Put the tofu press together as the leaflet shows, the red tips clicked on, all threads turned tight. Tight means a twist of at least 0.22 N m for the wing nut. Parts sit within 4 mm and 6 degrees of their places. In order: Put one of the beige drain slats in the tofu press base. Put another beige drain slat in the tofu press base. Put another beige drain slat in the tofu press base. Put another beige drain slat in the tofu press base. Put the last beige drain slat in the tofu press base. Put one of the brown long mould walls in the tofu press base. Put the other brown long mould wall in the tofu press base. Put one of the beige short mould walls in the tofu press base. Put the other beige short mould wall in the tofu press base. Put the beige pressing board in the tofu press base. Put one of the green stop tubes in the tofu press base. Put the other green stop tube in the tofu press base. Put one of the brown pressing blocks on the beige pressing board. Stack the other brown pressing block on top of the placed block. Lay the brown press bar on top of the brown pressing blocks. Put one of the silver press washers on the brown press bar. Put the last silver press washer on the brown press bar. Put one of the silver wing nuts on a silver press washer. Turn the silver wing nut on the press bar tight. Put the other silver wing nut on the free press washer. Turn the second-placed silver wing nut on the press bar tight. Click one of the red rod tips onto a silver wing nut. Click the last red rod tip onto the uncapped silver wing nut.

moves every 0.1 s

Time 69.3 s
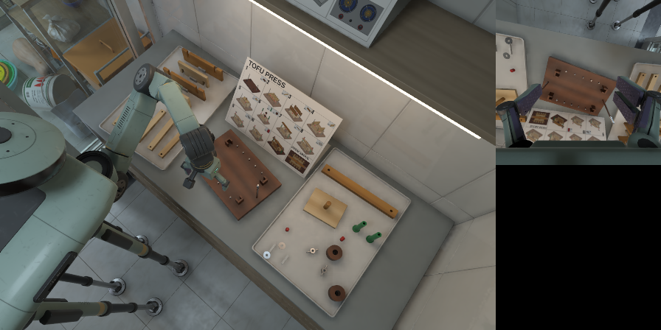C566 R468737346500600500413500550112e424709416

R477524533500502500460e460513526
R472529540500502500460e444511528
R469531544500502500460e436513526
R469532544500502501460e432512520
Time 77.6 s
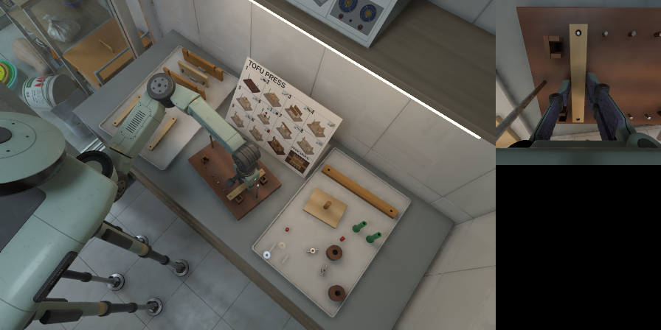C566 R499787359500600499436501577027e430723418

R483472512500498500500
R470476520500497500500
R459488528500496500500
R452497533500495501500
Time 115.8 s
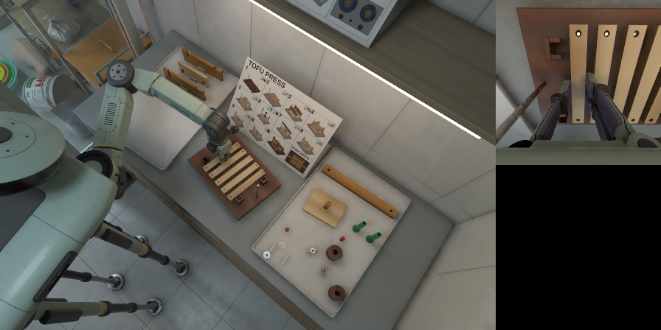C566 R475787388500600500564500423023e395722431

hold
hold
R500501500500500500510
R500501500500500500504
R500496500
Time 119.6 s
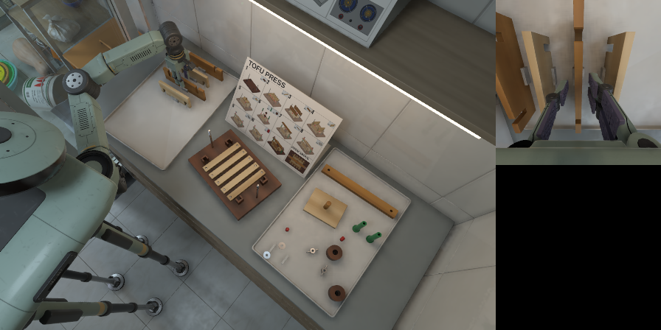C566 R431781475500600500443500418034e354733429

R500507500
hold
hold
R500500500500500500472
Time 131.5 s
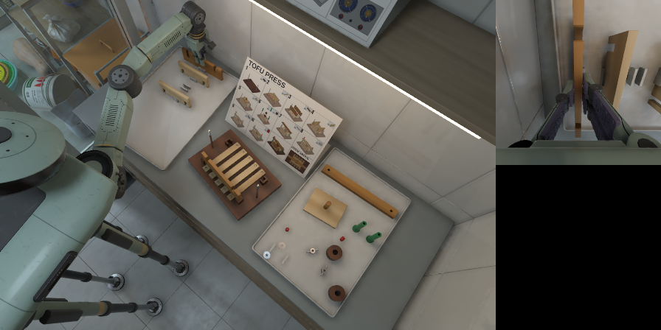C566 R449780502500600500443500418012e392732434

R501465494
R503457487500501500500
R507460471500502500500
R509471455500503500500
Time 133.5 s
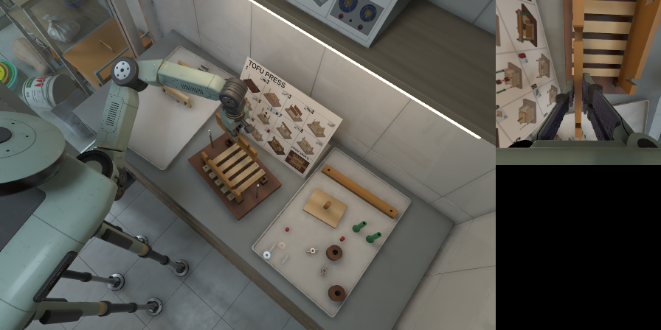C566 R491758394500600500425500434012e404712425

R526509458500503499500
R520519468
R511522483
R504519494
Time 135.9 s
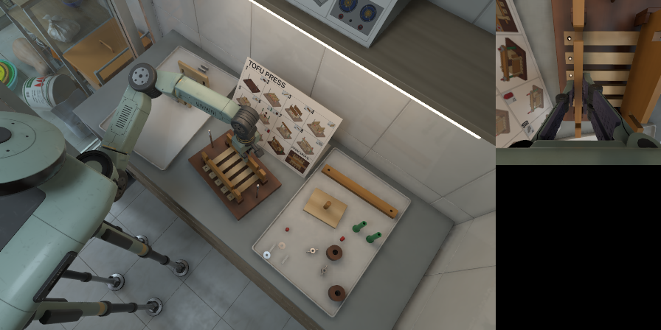C566 R498773383501600500423501436012e417717423

hold
hold
R500500500500500500500
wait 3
R500500500500500500510
hold
hold
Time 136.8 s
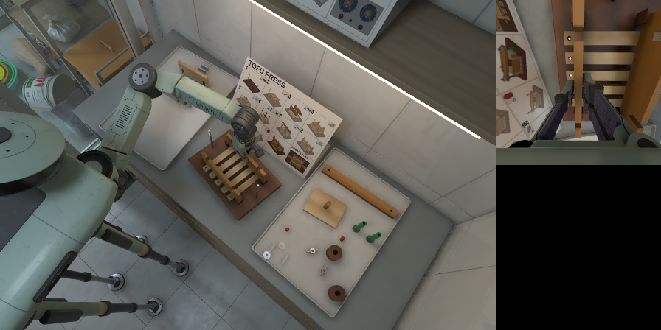C566 R498773383501600500423501436018e417717423

hold
R500497500
R500489500
R498478503500500500512
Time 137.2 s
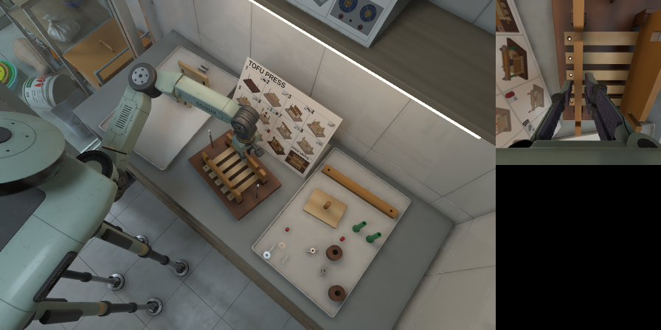C566 R498772383501600500423501436022e417716423

R491468510500499500500
R481469520500498500500
R469482533500497500500
R461498541500496501500
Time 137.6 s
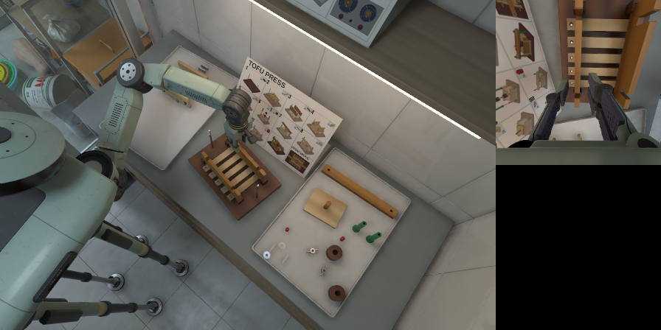C566 R490760391501600500425501434034e407712425

R457505545500495501500
R457506545500495501500
R457506545500496501500
R459506544500496500500
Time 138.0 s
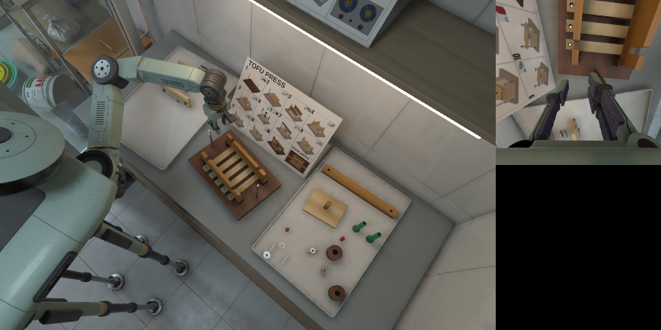C566 R472762410501600500430501429034e384715430

R458506544500496500500
R458506545500495501500
R458506545500495501500
R458506544500496501500
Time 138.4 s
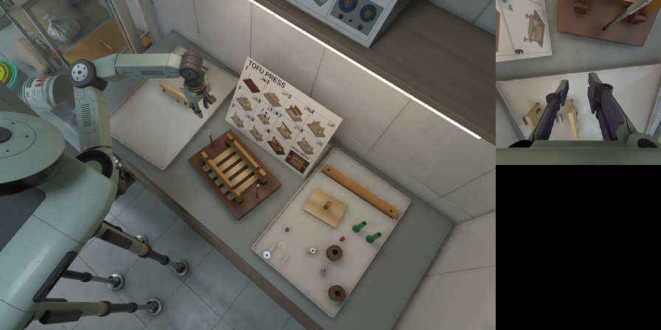C566 R455764427501600500434501425034e364720429

R458506543500496501500
R458506544501495501500
R458506545501495501500
R459506544500496501500
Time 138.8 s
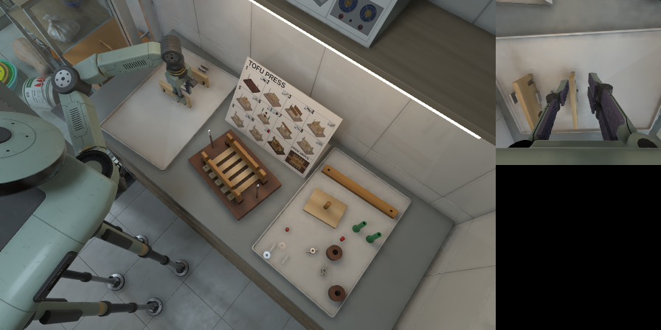C566 R435767449500600500440500420034e349724426

R463506539500497500500e478496489
R471508530501497500500e484491490
R483512518e491498495
R493513507
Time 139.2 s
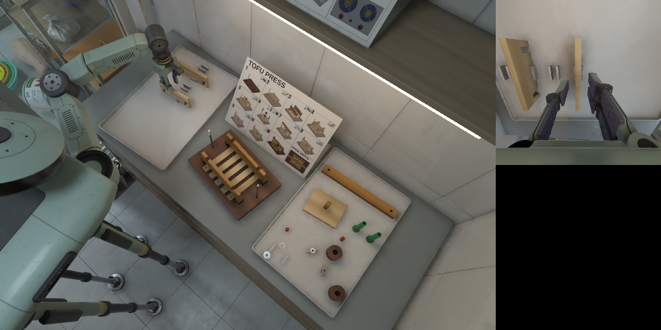C566 R422771462501600500443500418034e342724422

R498508502
hold
hold
R501500500
hold
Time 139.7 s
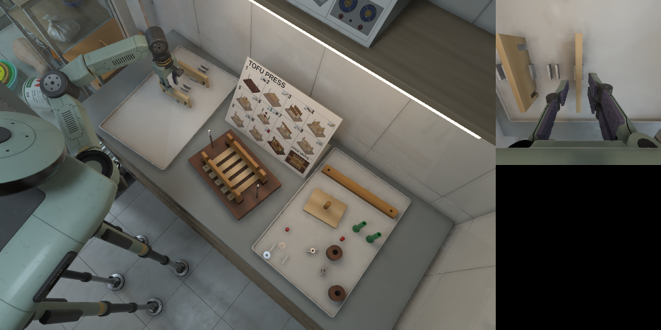C566 R422773462500600500443500418034e341725422

hold
R500506500
R500512499
R500516500
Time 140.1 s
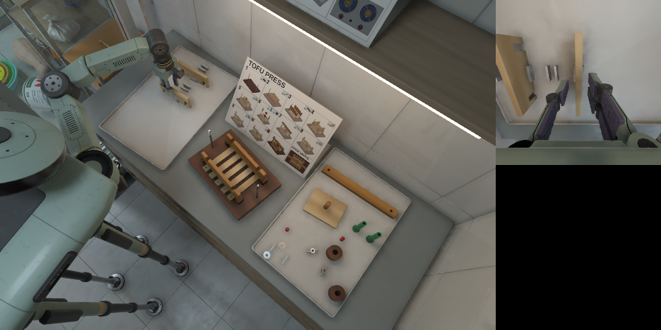C566 R422777462500600500443500418034e341726422

R500516500
R500515500
R500512500
R500507500
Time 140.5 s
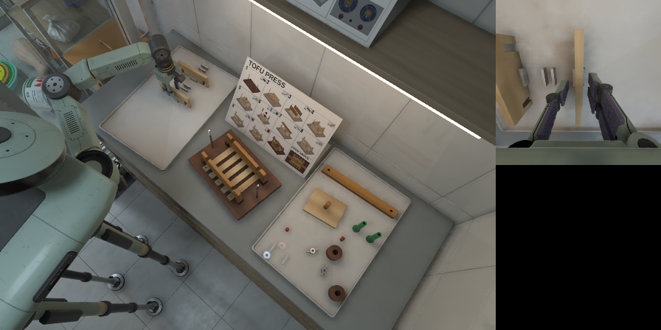C566 R422782462500600500443500418034e340729423

hold
hold
R500500499500500500473
hold
hold
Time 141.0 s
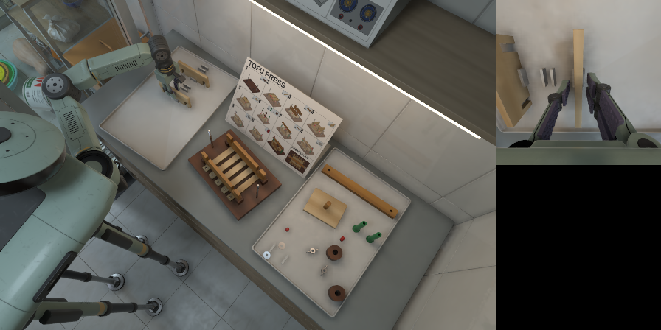C566 R422783462500600500443500418026e340729423

hold
hold
hold
hold
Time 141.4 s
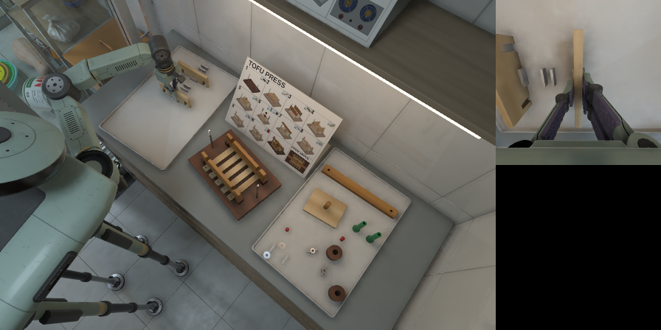C566 R422783462500600500443500418012e340729423

hold
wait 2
R500489500
R502477499500499500500
R511466495500496500500
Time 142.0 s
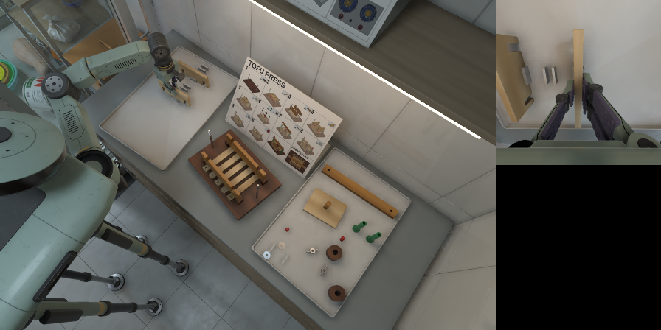C566 R422778462500600500443500418011e341727422

R523461490500493500500
R538469484500488500500
R551481477500483500500
R558488473500481500500
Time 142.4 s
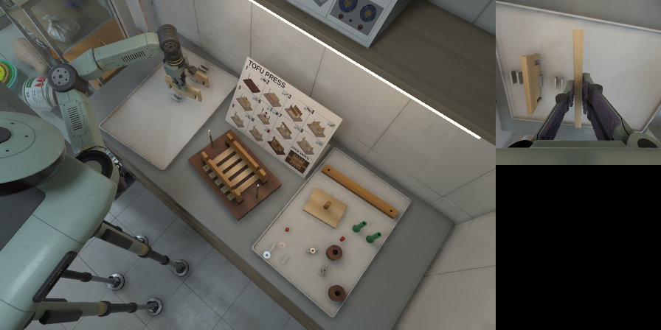C566 R437765455500600500459500409011e353718425

R557490471500481500500
R556489468500480499500
R554489466500480499500
R551488464500481499500e545495502
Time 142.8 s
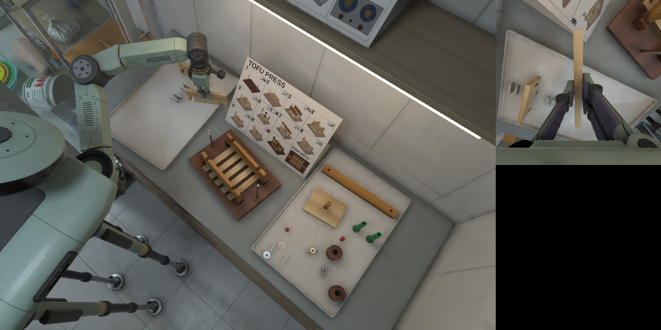C566 R459761443500600500484500401011e373711427

R549489461500481499500e545501502
R546489458500481499500
R542488454500481499500e542494494
R537488450500482499500e540498494
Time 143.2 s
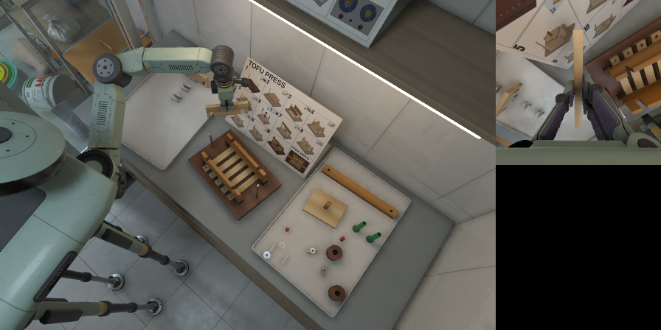C566 R482756423500600501516500401011e393709426

R532489446500483499500e537493490
R525489443500484500500e534496490
R518489440500485500500e531498490
R512490440500486499500e528497489
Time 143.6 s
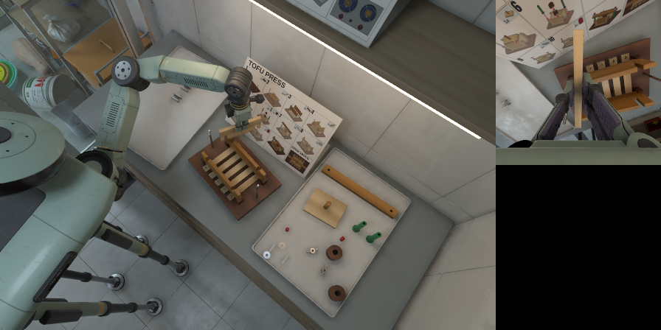C566 R494751399500600501539501408011e408708422

R508490436499486499500e529499488
R507490438499487500500e528494484
R507492438499488500500e532496482
R506501446500489500500e531504485
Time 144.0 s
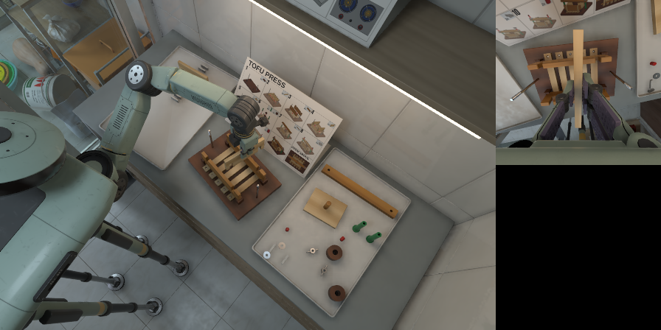C566 R497747374501600501555501417011e421706415

R504512457500491500500e524506489
R503519474499495500500
R501519490499498500500
R500512499
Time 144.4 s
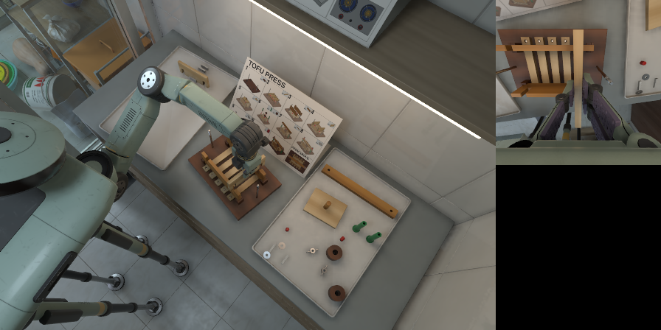C566 R499753358500600501564501423011e429708413

hold
R500500501
hold
hold
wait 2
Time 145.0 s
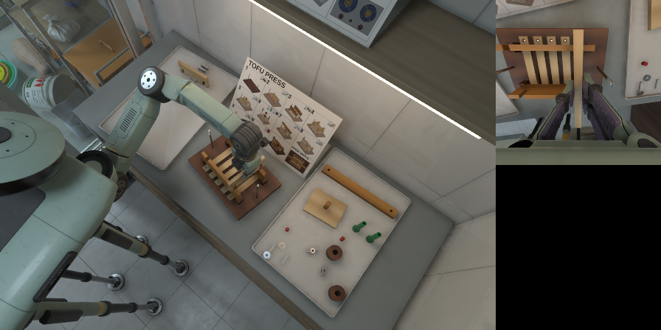C566 R499754359501600501564500423011e428709413

R500504500
R500509499
R500515499
R500518500
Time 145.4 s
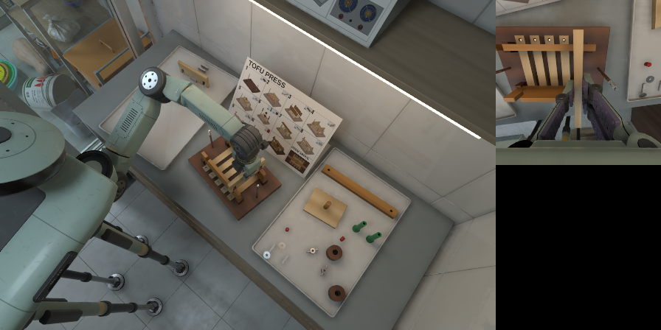C566 R499758358501600501564500423011e429710414

R500517501
R500512500499500500500
R500506500
R500502500
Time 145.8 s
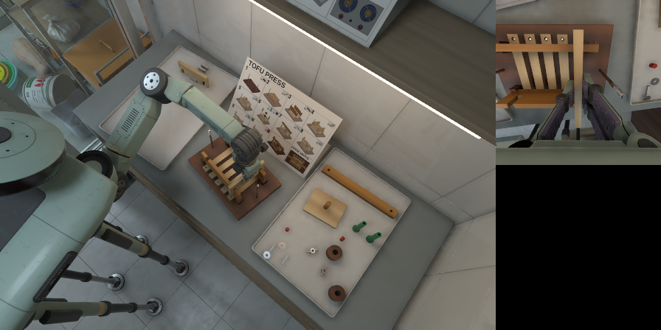C566 R499764359500600500564500423011e429713415

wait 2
R500501500
R500504500
R500505500
R500505500
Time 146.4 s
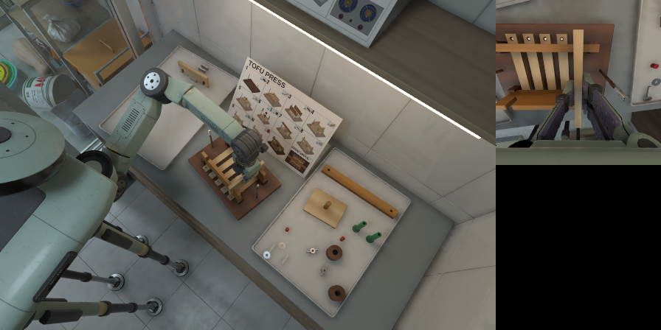C566 R499765359500600500564500423011e429713415

R500505500
R500506500
R500506500
R500505500
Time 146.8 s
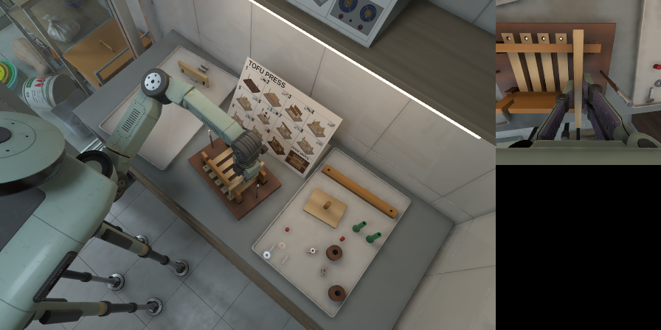C566 R499768359500600500564500423011e429714415

R500505500
R500506500
R500506500
R500505500
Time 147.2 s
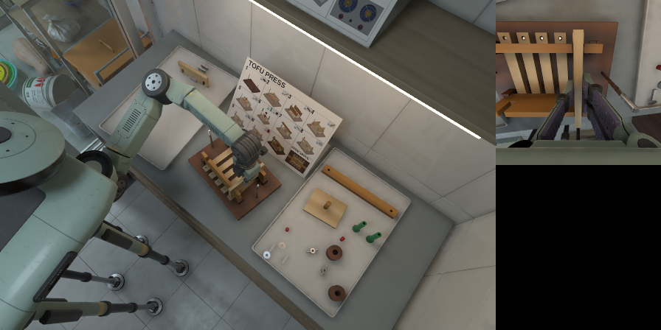C566 R499770359500600500564500423011e429715416

R500505500
R500505500
R500505500
R500505500
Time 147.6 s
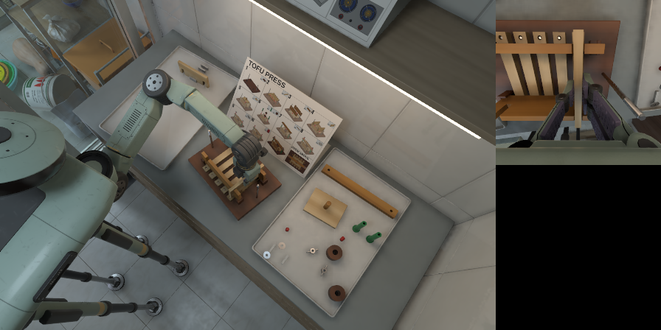C566 R499773359500600500564500423011e429716416

R500504500
R500502500
hold
hold
R500501500501500500510
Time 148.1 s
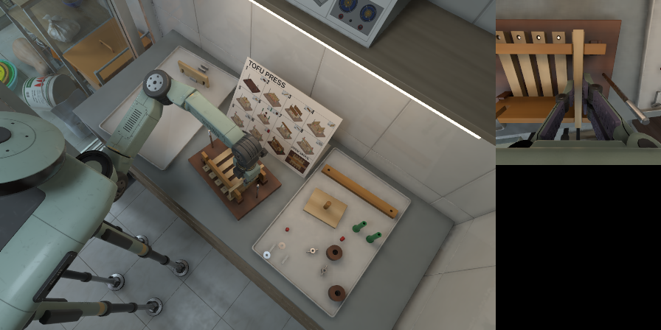C566 R499774359500600500564500423011e429717416

hold
R500501500500500500500
hold
hold
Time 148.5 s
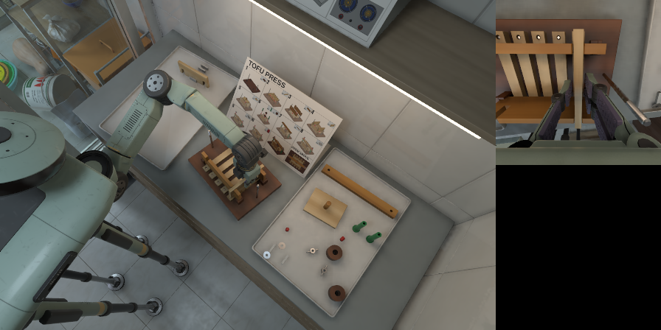C566 R499774359500600500564500423022e430717416

hold
R500494500
R500485500
R498473505500501500512
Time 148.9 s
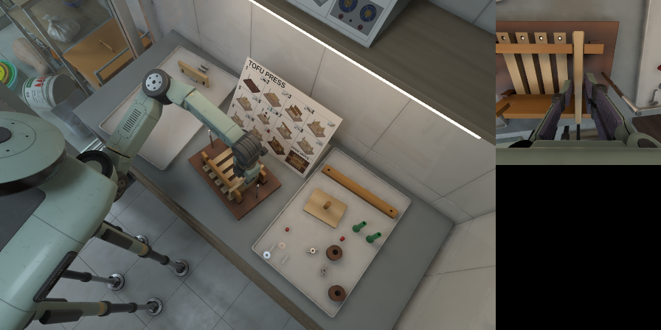C566 R499769359500600500564500423022e429716416

R494464513499504500500
R488470528499508500500e479497511
R480487545500513500500
R476501556500516500500
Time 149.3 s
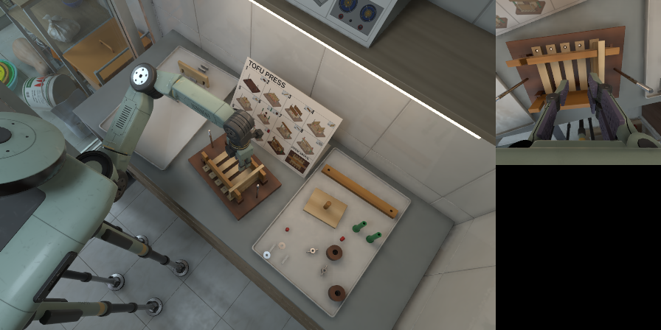C566 R492760373501600500552499414034e420714421

R474505559500516501500
R473505559501516501500
R473505559501517500500e456512516
R474505559500517500500e455502510
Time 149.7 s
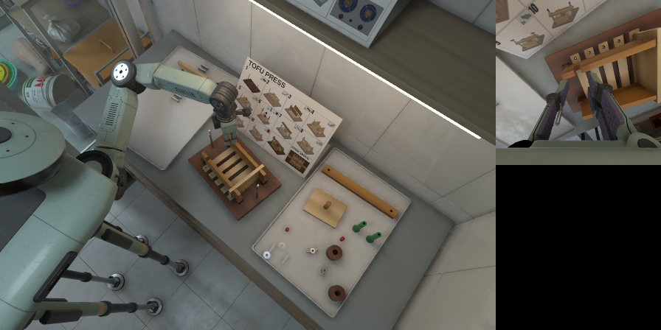C566 R481762399501600499529499404034e400720430

R474505558500516501500
R474505560501517501500e460501504
R474505559501517500500e463498501
R474505558501517500500
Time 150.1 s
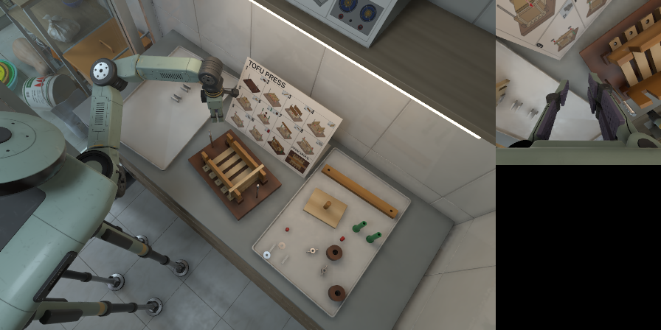C566 R469764424500600500504500400034e383721431

R474505558501517500500
R474505558500517500500e476499498
R474505559500517501500e479496497
R474504559501517500500
